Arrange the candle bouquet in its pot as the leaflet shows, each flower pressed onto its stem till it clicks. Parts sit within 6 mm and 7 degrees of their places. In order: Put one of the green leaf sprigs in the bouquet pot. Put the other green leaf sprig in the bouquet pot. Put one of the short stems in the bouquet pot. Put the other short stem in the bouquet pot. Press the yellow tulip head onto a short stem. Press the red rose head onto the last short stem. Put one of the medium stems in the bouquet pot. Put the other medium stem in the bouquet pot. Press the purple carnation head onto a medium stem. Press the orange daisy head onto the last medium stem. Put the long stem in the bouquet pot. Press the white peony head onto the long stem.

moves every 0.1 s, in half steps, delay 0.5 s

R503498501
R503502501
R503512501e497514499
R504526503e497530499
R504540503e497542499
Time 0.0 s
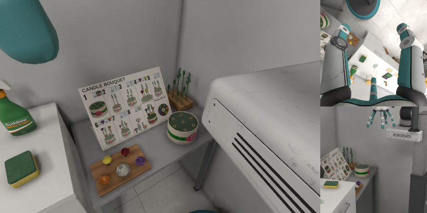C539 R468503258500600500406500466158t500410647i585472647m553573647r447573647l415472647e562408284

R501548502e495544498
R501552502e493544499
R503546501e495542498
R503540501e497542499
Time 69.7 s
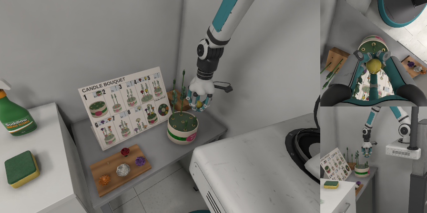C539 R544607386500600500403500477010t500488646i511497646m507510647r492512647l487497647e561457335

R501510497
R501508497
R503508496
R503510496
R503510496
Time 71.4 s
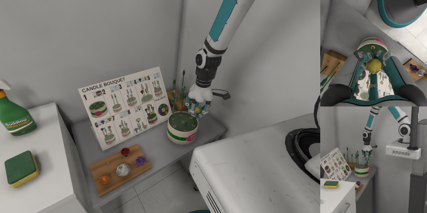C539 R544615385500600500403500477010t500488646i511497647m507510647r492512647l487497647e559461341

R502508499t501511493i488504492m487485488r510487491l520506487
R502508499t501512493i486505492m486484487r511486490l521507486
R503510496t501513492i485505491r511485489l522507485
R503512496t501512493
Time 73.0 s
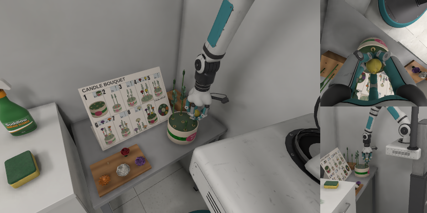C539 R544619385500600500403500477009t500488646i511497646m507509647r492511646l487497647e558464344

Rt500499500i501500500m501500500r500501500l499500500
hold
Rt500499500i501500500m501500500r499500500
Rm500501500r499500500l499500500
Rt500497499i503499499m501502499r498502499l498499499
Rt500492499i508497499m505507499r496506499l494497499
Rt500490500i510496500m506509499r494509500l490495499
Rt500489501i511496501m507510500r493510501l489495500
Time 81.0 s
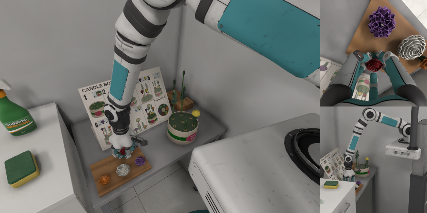C539 R466649355500600500403500477010t500488646i512496647m508511646r492511647l488497647e506495330

R531430508500504500500
R553428515500506500500
R570432522500506500500
R581440525500508500500
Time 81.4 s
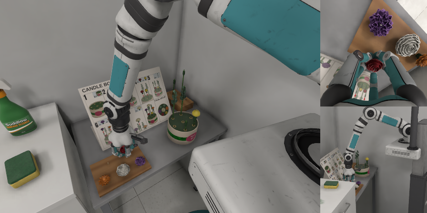C539 R466644354500600500403500477010t500488646i512496647m508511646r492511647l488497646e507493330

R586444527500510500500
R587448529499512498500
R590450530499512498500
R592454529502512499500
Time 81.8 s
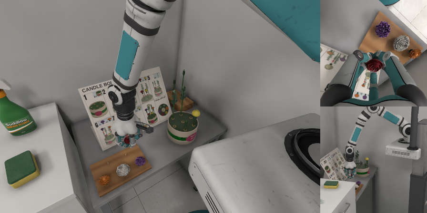C539 R473630357499600500402499480010t500488646i512496647m508511646r492511647l488497646e515481328

R592454529502512499500
R592456529499514498500
R593460531499514498500
R593466531502512499500
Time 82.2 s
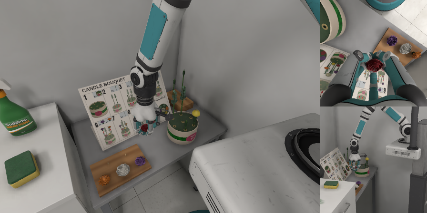C539 R491619363499600500401499488010t500488646i512496647m508511646r492511647l488497646e528468330

R589470528502510499500
R580480524499508498500
R567492521
R547504516502502499500
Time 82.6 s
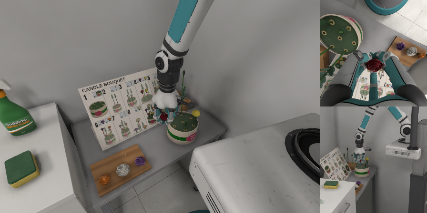C539 R511609370499600500400499497010t500488646i512496647m508511646r492511647l488497646e542460329

R528512510502502499500
R514512502
hold
R504500498
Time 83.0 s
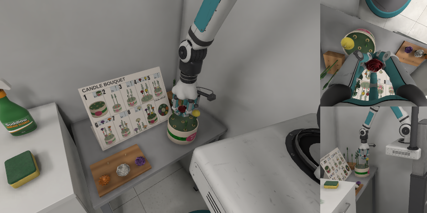C539 R528604375499600500400499504010t500488646i512496647m508511646r492511647l488497646e553455329

Rt500510494i481507487m490487490r512483487
hold
hold
hold
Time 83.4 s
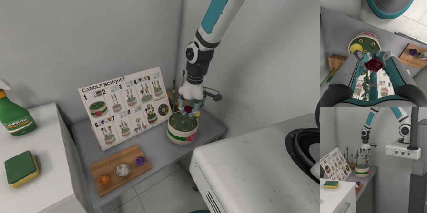C539 R533607377500600500400500505010t500488646i512496647m508511646r492511647l488497646e556456331

R503500501
hold
hold
hold
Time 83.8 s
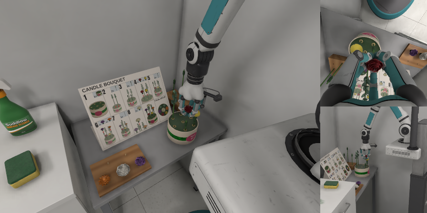C539 R534607377500600500400500505010t500488646i512497647m508511646r492510647l488497646e556456331

R502500499
R502504499
R502508499
R500508500
R500508500
R500510500
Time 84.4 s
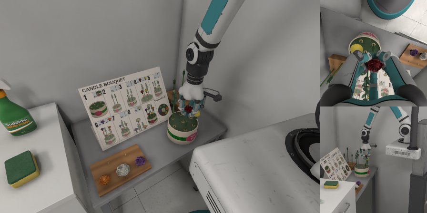C539 R534607378500600500400500505010t500488646i512497647m508511646r492510647l488497646e556456332

R502510499
R502508499
R500508500
R500510500t500509495i481506488l519505488
